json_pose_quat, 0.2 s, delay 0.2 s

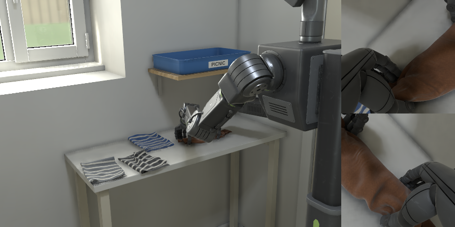R 646 -86 813, 0 7 -100, 98 20 1, 48, tips 13 13 106, 17 71 106, 3 77 106, -11 77 102, -23 78 91. L 660 57 812, 1 -7 -100, -99 13 -2, 42, tips 13 -16 104, 17 -69 105, 3 -72 105, -11 -71 102, -23 -73 92. Base. Camera -695 891 1420, 84 -47 -29, -49 -87 -3
{"right": {"position": [0.646, -0.086, 0.813], "rotation": [0.023, -0.632, -0.775, -0.028], "gripper": 0.048, "thumb": [0.013, 0.013, 0.106], "index": [0.017, 0.071, 0.106], "middle": [0.003, 0.077, 0.106], "ring": [-0.011, 0.077, 0.102], "little": [-0.023, 0.078, 0.091]}, "left": {"position": [0.660, 0.057, 0.812], "rotation": [0.020, 0.658, -0.752, 0.031], "gripper": 0.042, "thumb": [0.013, -0.016, 0.104], "index": [0.017, -0.069, 0.105], "middle": [0.003, -0.072, 0.105], "ring": [-0.011, -0.071, 0.102], "little": [-0.023, -0.073, 0.092]}, "base": [0.000, 0.000, 0.000]}

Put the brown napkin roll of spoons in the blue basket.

{"right": {"position": [0.646, -0.086, 0.811], "rotation": [0.022, -0.631, -0.775, -0.029], "gripper": 0.025, "thumb": [0.013, 0.024, 0.103], "index": [0.017, 0.060, 0.105], "middle": [0.003, 0.064, 0.105], "ring": [-0.011, 0.063, 0.102], "little": [-0.023, 0.065, 0.092]}, "left": {"position": [0.660, 0.057, 0.811], "rotation": [0.021, 0.658, -0.752, 0.030], "gripper": 0.056, "thumb": [0.012, -0.004, 0.104], "index": [0.017, -0.071, 0.105], "middle": [0.003, -0.072, 0.106], "ring": [-0.011, -0.072, 0.102]}}
